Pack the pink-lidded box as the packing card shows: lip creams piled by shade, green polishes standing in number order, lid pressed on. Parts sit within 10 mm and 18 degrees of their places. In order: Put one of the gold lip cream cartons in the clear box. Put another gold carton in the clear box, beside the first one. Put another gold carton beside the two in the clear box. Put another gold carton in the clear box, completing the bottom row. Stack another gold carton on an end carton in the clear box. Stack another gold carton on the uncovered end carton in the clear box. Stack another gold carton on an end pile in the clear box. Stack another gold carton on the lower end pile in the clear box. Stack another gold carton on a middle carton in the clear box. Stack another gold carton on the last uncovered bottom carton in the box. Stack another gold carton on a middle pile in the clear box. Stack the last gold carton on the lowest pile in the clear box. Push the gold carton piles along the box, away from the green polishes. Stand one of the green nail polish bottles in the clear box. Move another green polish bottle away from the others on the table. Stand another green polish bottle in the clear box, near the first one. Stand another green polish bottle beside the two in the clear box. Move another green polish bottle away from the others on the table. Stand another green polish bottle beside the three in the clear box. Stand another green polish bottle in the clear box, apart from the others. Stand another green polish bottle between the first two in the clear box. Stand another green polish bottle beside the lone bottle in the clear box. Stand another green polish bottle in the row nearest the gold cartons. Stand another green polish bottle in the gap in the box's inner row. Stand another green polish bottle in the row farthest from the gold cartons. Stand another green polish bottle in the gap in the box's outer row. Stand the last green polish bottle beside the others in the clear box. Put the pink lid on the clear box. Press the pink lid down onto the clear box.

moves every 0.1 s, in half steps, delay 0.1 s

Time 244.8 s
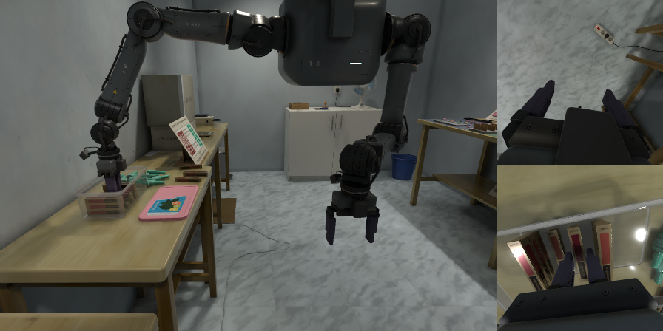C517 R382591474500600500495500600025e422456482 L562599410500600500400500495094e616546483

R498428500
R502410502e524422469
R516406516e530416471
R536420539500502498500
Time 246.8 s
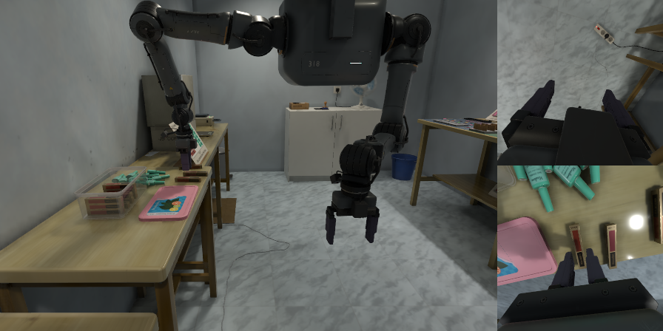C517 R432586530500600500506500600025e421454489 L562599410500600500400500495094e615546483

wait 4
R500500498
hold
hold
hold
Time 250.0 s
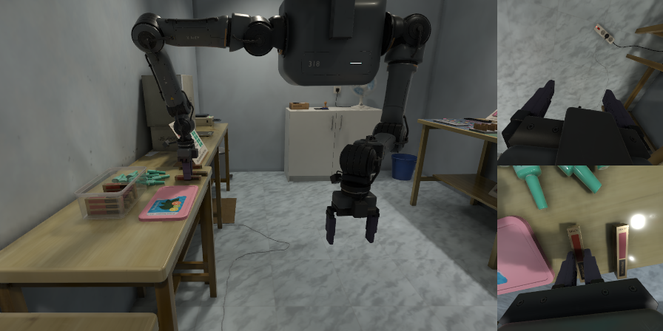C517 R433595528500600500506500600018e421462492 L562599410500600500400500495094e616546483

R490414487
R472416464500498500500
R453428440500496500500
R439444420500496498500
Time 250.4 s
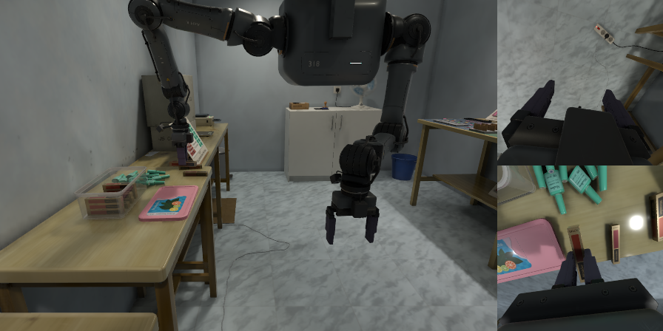C517 R428577523499600500505500600018e423446485 L562599410500600500400500495094e616546483

R432460413500496498500e529438463
R430476411500496500500
R430490411500496500500
R427498408500496500500
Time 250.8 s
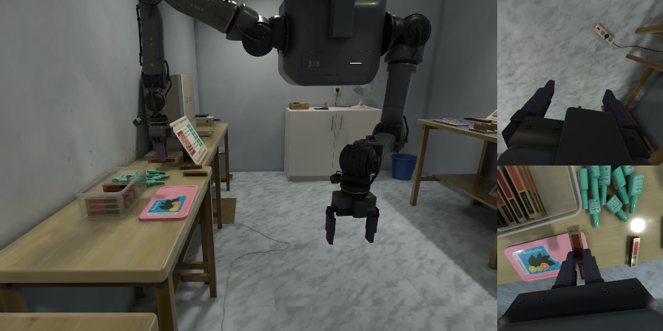C517 R414569504500600500502500600018e429431478 L562599410500600500400500495094e616546483

R427500408500496500500
R427500406500496502500
R429502407500496502500
R430502411500496500500
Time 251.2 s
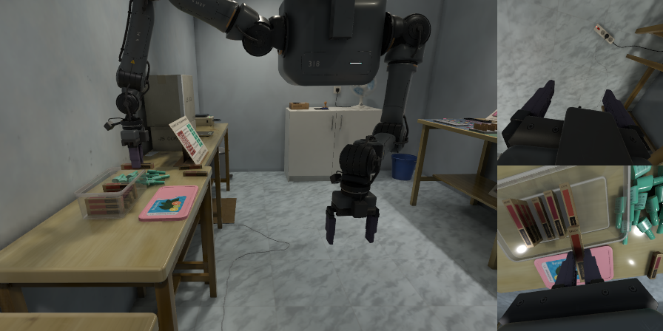C517 R397569483500600500499500600018e430430476 L562599410500600500400500495094e616546483

R435500420500496500500
R447500435500496502500e494524487
R462500451
R477502471
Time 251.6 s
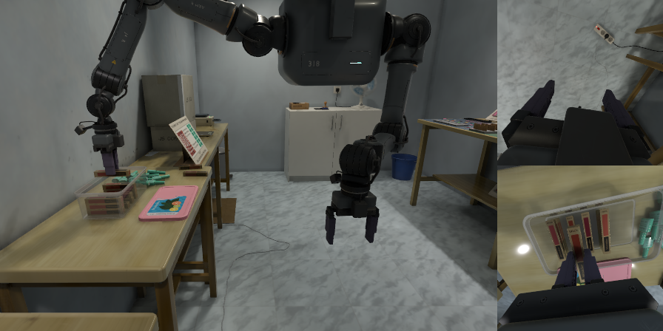C517 R384570467500600500496500600018e429435474 L562599410500600500400500495094e616546483

R490500487
R496500498
hold
hold
hold
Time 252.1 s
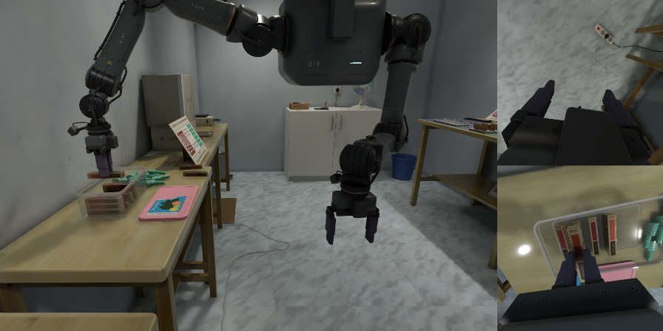C517 R382570464499600500496500600018e428437473 L562599410500600500400500495094e616546483

hold
R500518500
R500542500
R502566500500498500500
R502580500
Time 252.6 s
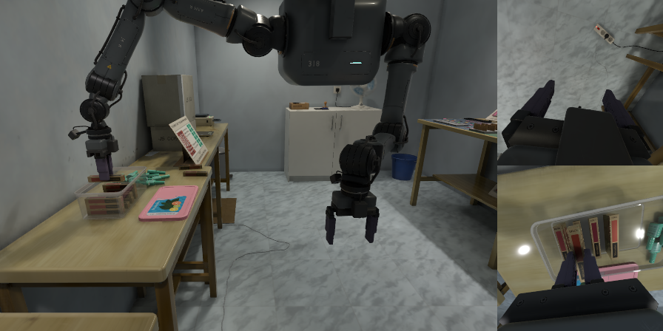C517 R382574464500600500496500600018e427441474 L562599410500600500400500495094e616546483

R500572500
R500554500
R498532500
R500518500
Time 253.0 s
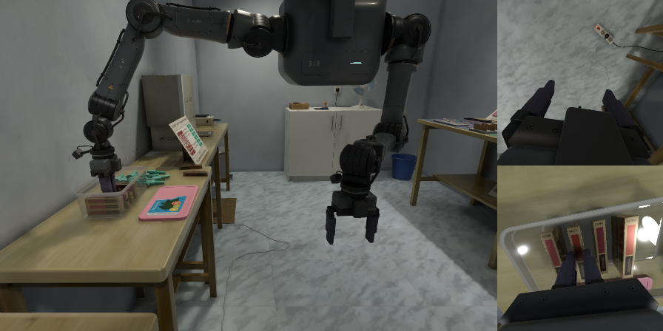C517 R382589464500600500495500600018e423455478 L562599410500600500400500495094e616546483

R500508498
R500502500
hold
hold
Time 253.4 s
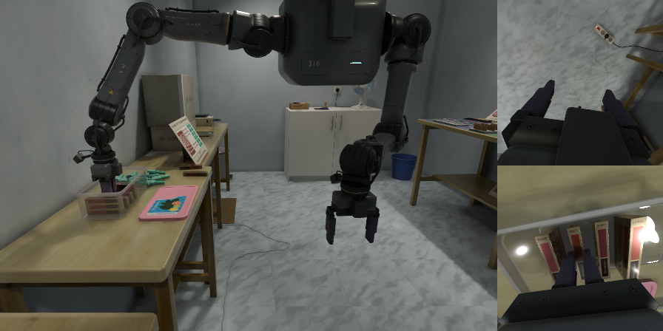C517 R382592464500600500495500600018e422457480 L562599410500600500400500495094e616546483

R500500500500500500514
R500500500500500500507
hold
hold
R500496500
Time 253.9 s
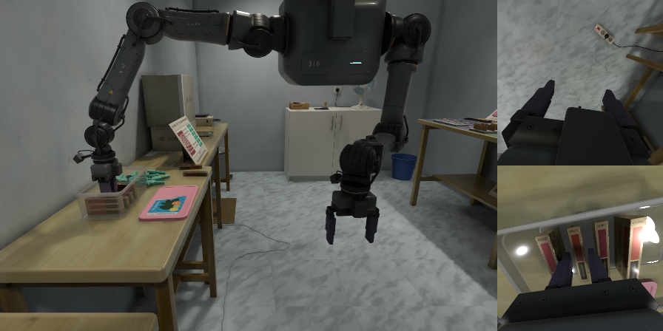C517 R382592464500600500495500600032e422457479 L562599410500600500400500495094e616546483

R500480500
R500458498
R500432498
R502412502
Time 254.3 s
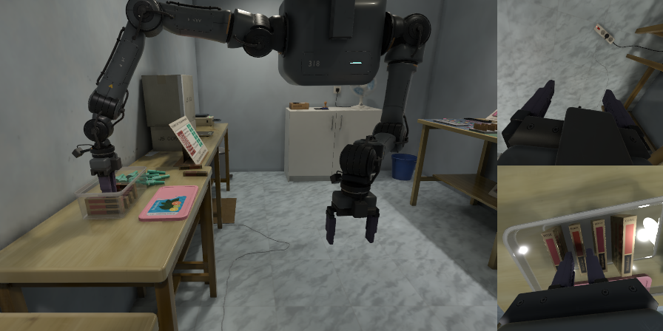C517 R382585464499600500495500600025e423452477 L562599410500600500400500495094e616546483

R510404517e529412477
R524414537500502498500e532418486
R542452566e522442501
R558492590500504498500e509472511
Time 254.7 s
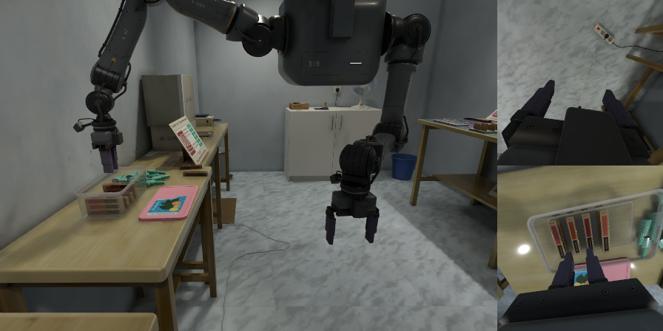C517 R386566469499600500496500600025e429434473 L562599410500600500400500495094e615546483

R566510601e503488512
R567512599500502500500
R565510599500504500500
R565510599
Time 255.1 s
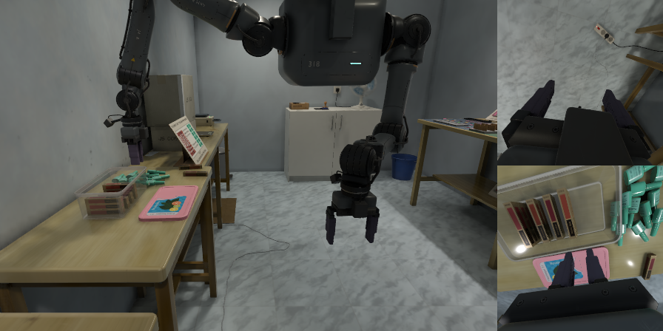C517 R400567491499600500498500600025e431429476 L562599410500600500400500495094e615547483

R563512598500502498500
R563516598500504500500
R563526596
R563534594500502500500
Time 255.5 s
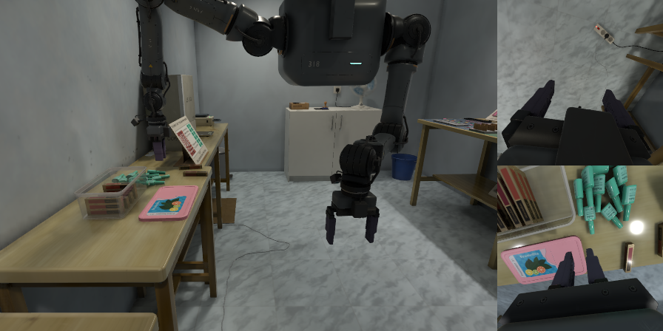C517 R414571513499600500501500600025e428433480 L562599410500600500400500495094e615547483

R561540594500502498500
R559542592500504498500
R556540587
R554538583500502500500
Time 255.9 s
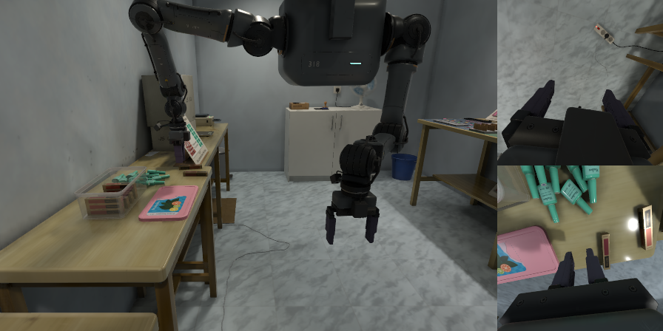C517 R426578531500600500503500600025e423448487 L562599410500600500400500495094e615547483

R544532568
R532524548500502502500
R519514528
R508506513
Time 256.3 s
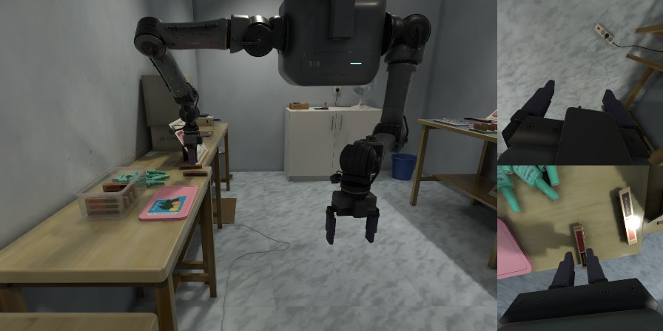C517 R436586547500600500505500600025e421464495 L562599410500600500400500495094e615547483

hold
hold
R502516500500500500508
R504534500
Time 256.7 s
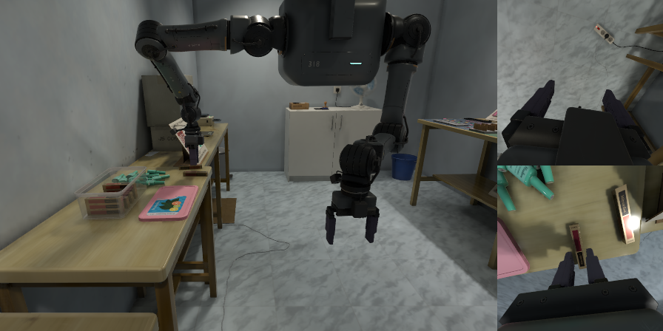C517 R437586548499600500504500600025e421466496 L562599410500600500400500495094e615547483

R506544501
R502544500
R500534500
R500520500
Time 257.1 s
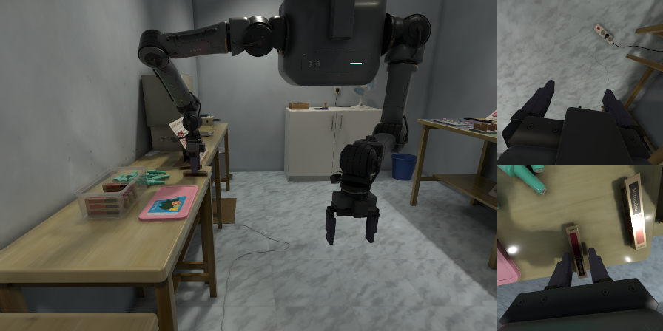C517 R438596548500600500504500600033e421473498 L562599410500600500400500495094e616547483

R500510502
hold
R500500500
hold
R500498498500500500493
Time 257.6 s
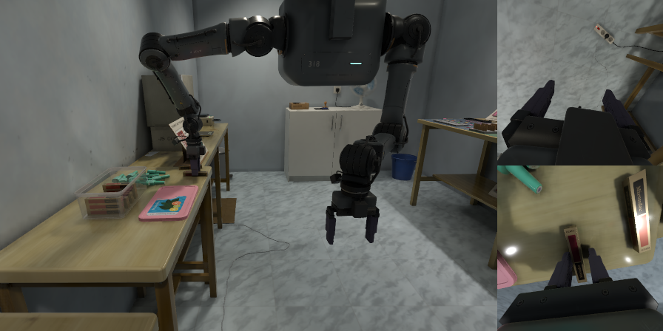C517 R437598548500600500504500600033e421475499 L562599410500600500400500495094e616547483

hold
R500500500
hold
R500500500500500500493
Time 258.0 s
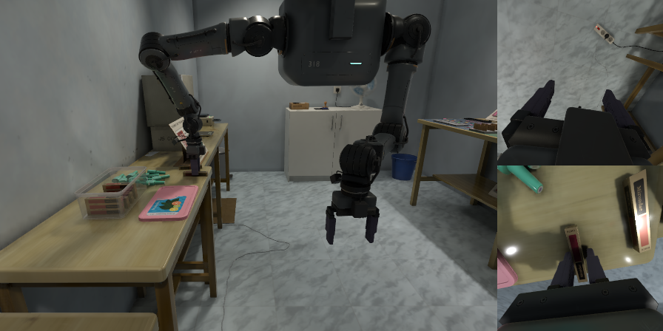C517 R437598548500600500504500600026e421475499 L562599410500600500400500495094e616547483

hold
R500500500500500500493
hold
R500498500
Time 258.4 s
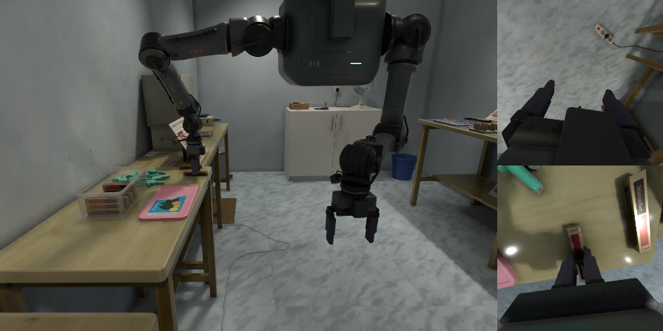C517 R438598548500600500504500600018e421475499 L562599410500600500400500495094e616547483

R500482500
R500460500500500500493
R496434498500498500504
R491418489
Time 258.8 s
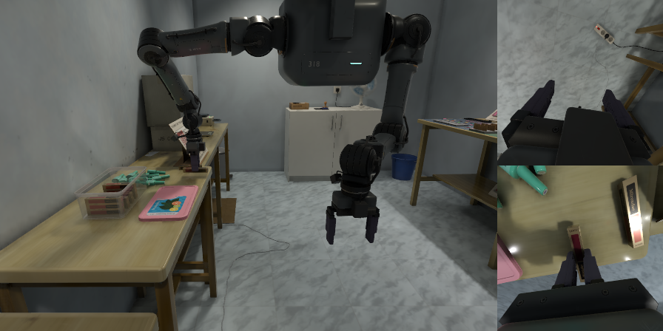C517 R438593548499600500504500600018e421471497 L562599410500600500400500495094e616547483

R472424464
R451440436500498498500
R439452418
R436460414500498500500
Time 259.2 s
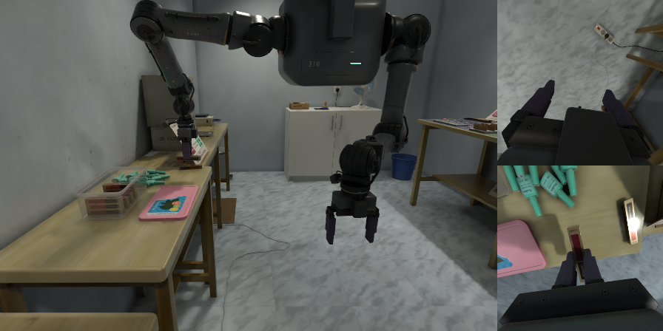C517 R430576538500600500503500600018e421454489 L562599410500600500400500495094e616547483

R434470413500496500500
R432478411
R430486409500498500500
R430494409500496500500
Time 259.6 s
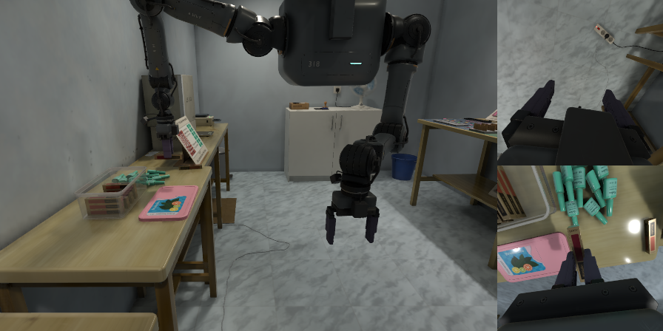C517 R415570518500600500501500600018e426437481 L562599410500600500400500495094e616547483

R430498409
R430500409500498500500
R430502409500496500500
R432500409500496502500e500506486
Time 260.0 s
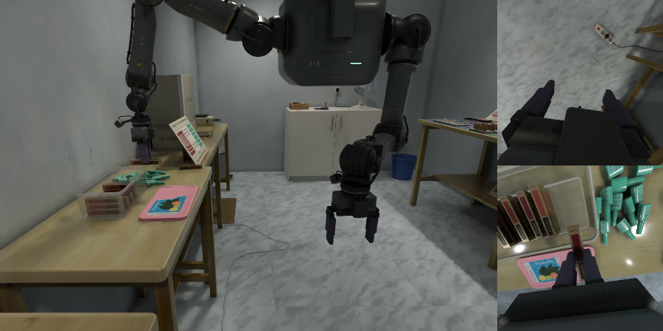C517 R400570498501600500498500600018e429432478 L562599410500600500400500495094e616547483

R434500413e498512486
R439502420500498500500
R453502436
R465500453500498502500
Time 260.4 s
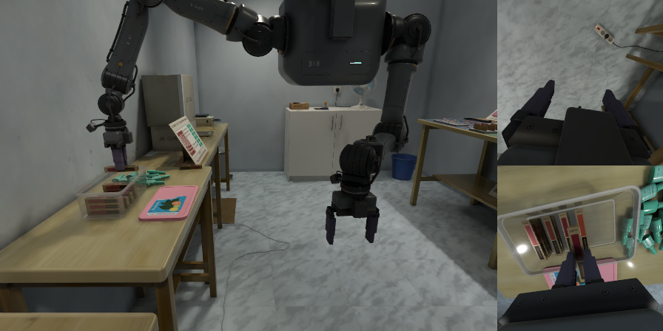C517 R386570479500600500496500600018e428435476 L562599410500600500400500495094e616546483

R477500473
R490500487
hold
R498500500
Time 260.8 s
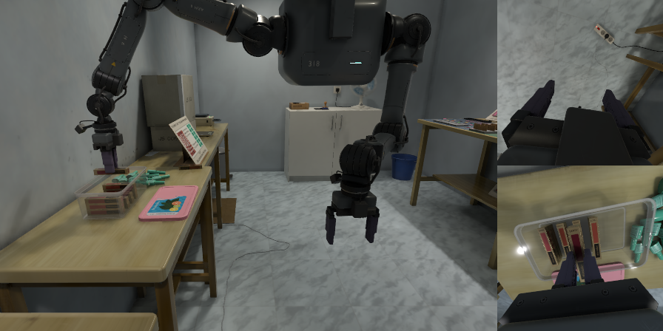C517 R382570474500600500496500600018e428437475 L562599410500600500400500495094e616546483

hold
R500500500
hold
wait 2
R500514500
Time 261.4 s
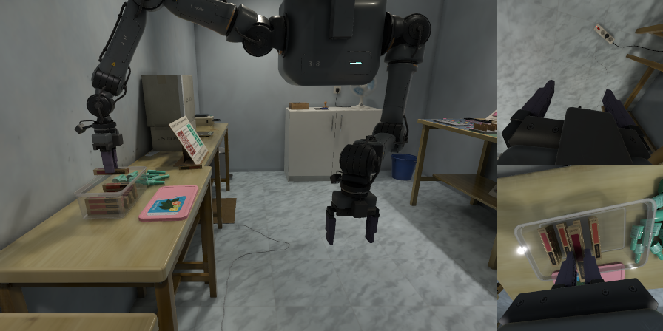C517 R382570474499600500496500600018e428437475 L562599410500600500400500495094e616546483

R502532500
R502552502
R500564500
R500556500
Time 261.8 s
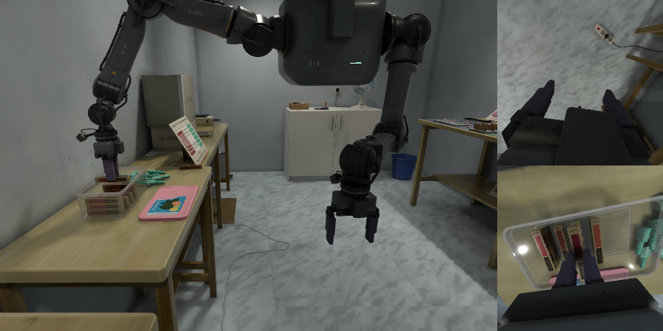C517 R382578474500600500496500600018e426442477 L562599410500600500400500495094e616546483

R500540500
R500524500
R500514500
R500506498
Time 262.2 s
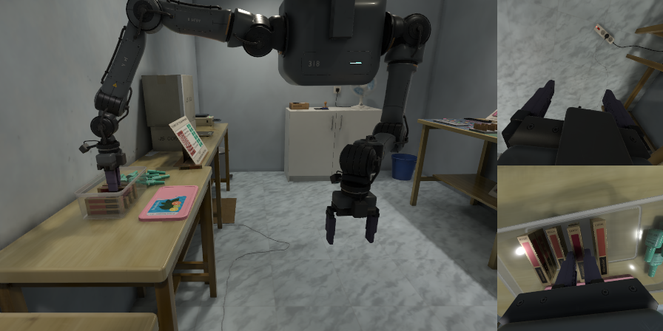C517 R382586474500600500496500600018e423451479 L562599410500600500400500495094e616546483

R500502500
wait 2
R500500500500500498515
R500500500500500498507
hold
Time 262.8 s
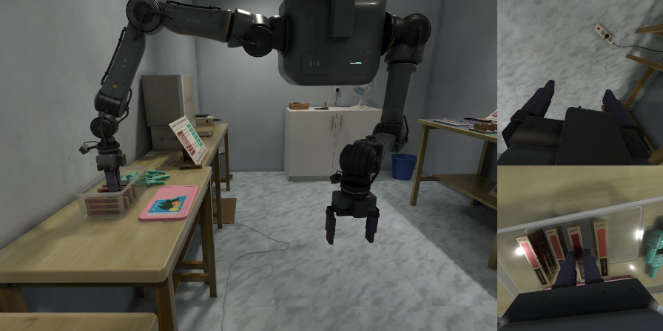C517 R382587474500600500496500600018e423451480 L562599410500600500400500495094e616546483

hold
hold
hold
R500496500
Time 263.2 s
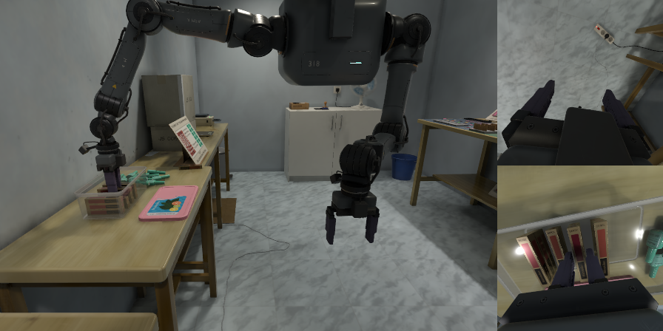C517 R382587474500600500496500600025e423452480 L562599410500600500400500495094e616546483

R500480500
R500458498
R500430498
R503414506
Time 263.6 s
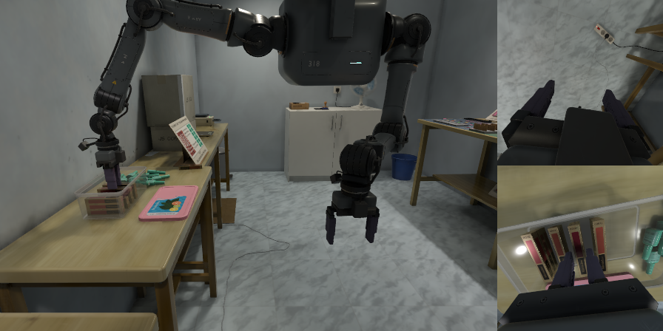C517 R382582474500600500496500600025e424447478 L562599410500600500400500495094e616546483

R516426536502498500500e526432481
R532450570506496501500
R545480596508496501500
R548502605506496501500
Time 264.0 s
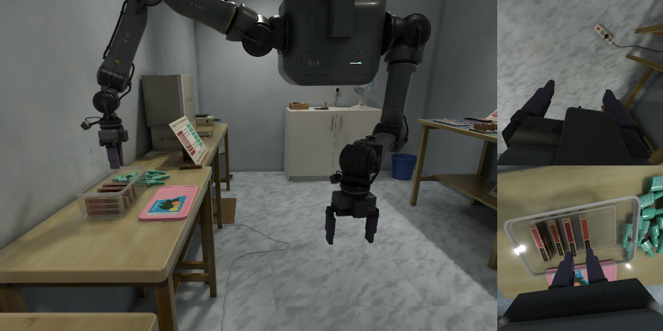C517 R385567482499600502494498600025e429433475 L562599410500600500400500495094e615546483

R549510607508496501500
R551510609508496499500
R549510607508496499500
R549512607508496501500
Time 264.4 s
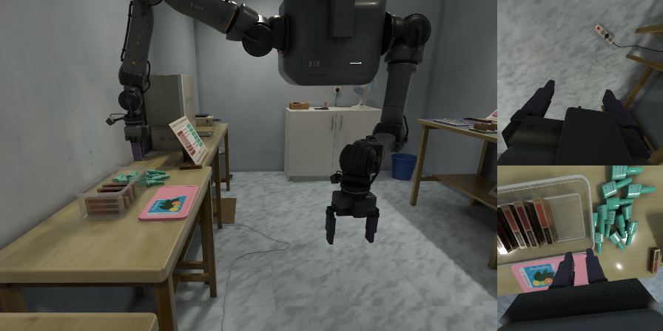C517 R396568505499600508491492599025e429433476 L562599410500600500400500495094e615546483

R549518607508496501500e484538512
R549524607508498501500
R548530605508498501500
R546534602508496501500
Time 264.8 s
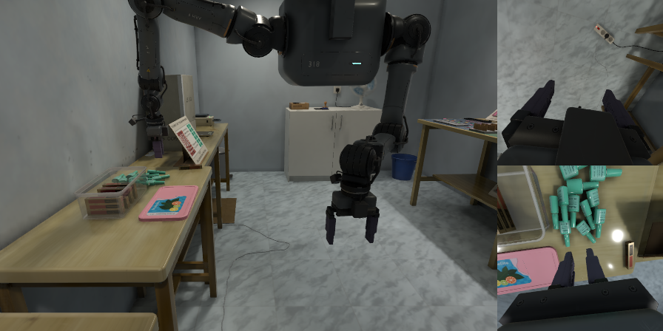C517 R407572529498599514489486598025e426440480 L562599410500600500400500495094e615547483

R546536602508496501500
R548538601508496501500
R547536596506496501500
R541534590506496501500
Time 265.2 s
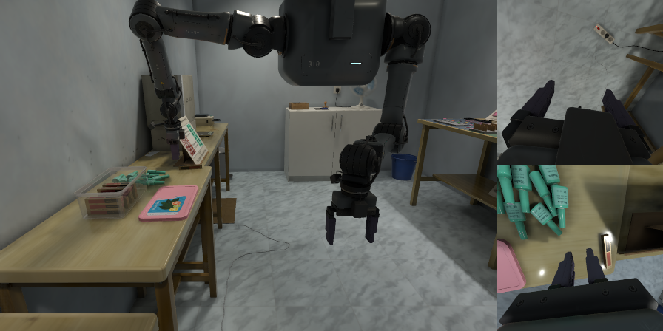C517 R418580552497598520486480597025e421455488 L562599410500600500400500495094e615547483

R533526575506498501500
R526520553504498500500
R514512532
R506506515502500500500
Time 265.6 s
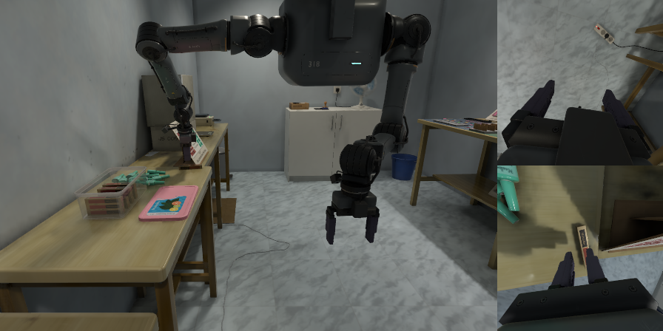C517 R426586569496597523484477596025e421468497 L562599410500600500400500495094e615547483

hold
R500500500
hold
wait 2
R500516502500500500508
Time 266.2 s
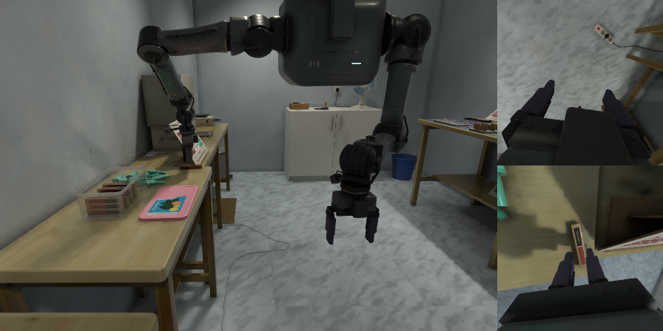C517 R427586571496597524484476596025e421470498 L562599410500600500400500495094e616547483

R501532506
R503542510
R501544512
R499534508
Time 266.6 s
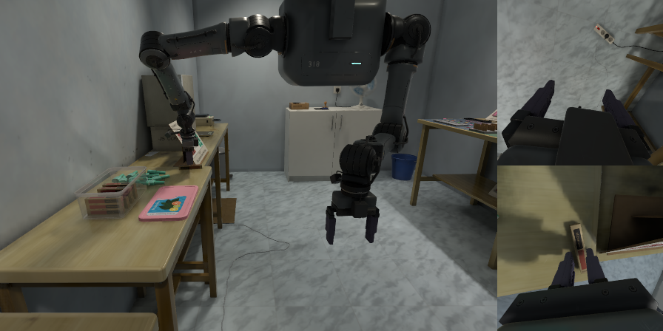C517 R427592572496597524484476596026e421474500 L562599410500600500400500495094e616547483

R498520504
R498508500
R500502500
hold
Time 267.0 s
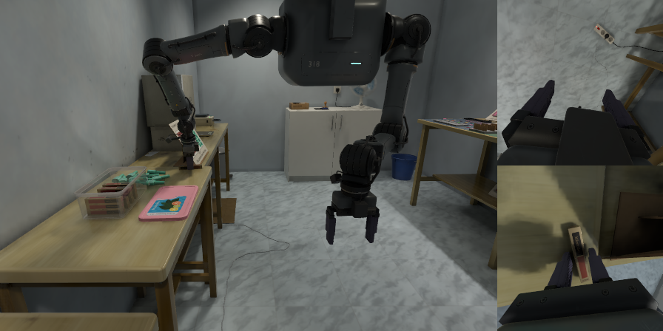C517 R426598573496597524484476596033e422478502 L562599410500600500400500495094e616547483

hold
R500500500
R500500500500500500493
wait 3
R500500500500500500493
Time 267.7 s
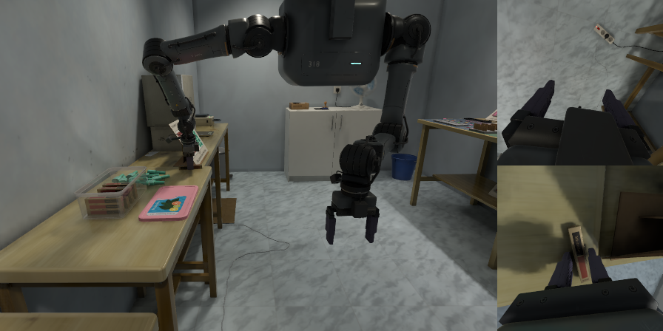C517 R426598573496597524484476596026e422478502 L562599410500600500400500495094e616547483

hold
R500500500500500500493
hold
R500498500
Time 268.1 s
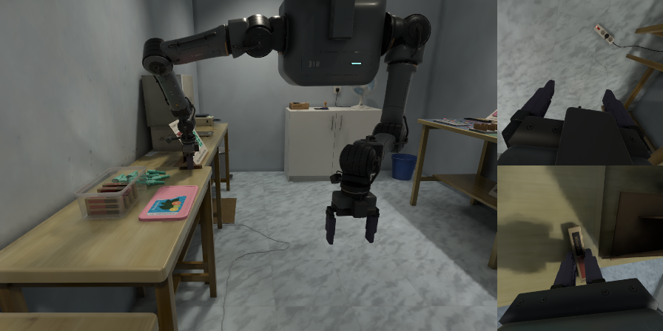C517 R426598573496597524484476596020e422478502 L562599410500600500400500495094e616547483

R500482500
R500462500
R497436496500498500500
R494420487500490498500
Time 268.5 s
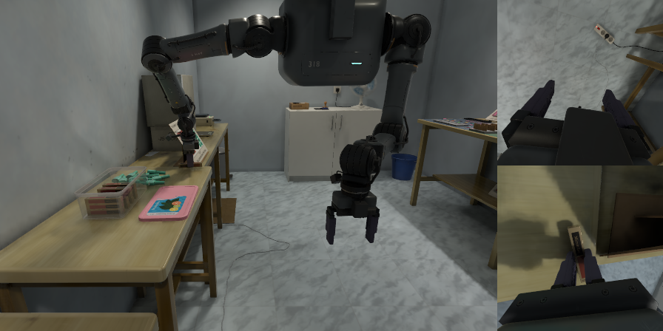C517 R427593573496597524484476596020e422476501 L562599410500600500400500495094e616547483

R481428455497466490500
R469446422496442483500
R461462405496428481500
R458472398496422481500
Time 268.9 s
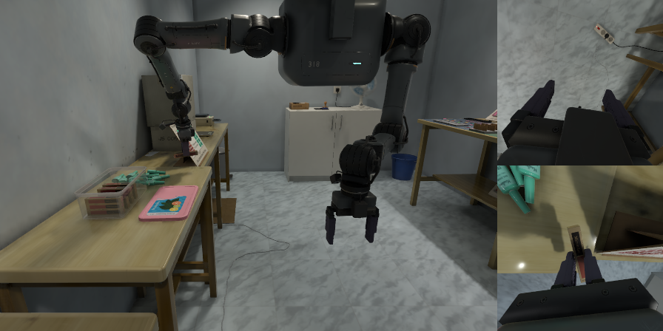C517 R423578564496598522459479589020e421461492 L562599410500600500400500495094e616547483

R458474398496420483500
R460474398496418485500
R458478396496418485500
R458482396496420485500
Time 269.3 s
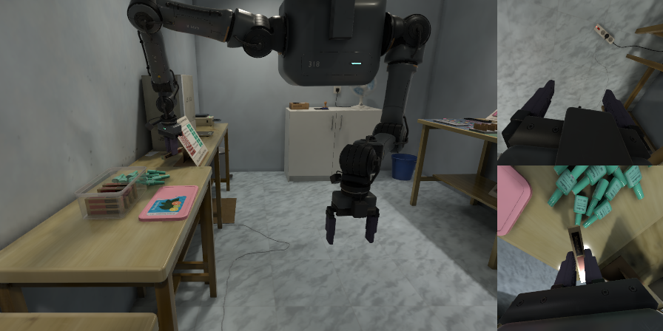C517 R413572541497599517413489548020e424446481 L562599410500600500400500495094e616547483

R456488396495418487500
R456496396495418487500
R458500396495418489500
R458500396495416491500
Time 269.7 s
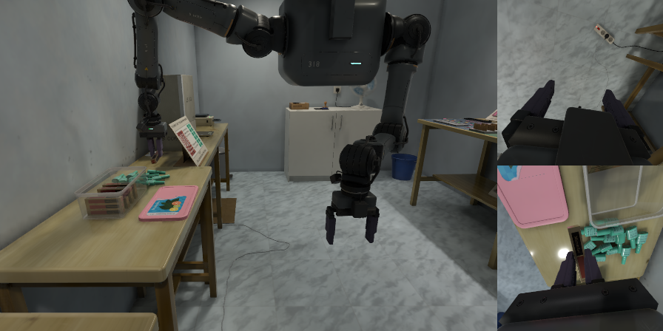C517 R404569518498599512401499488020e428438472 L562599410500600500400500495094e616547483

R458500394495416491500
R456500394495418491500
R456502396495418493500e510510465
R458502396493418495500
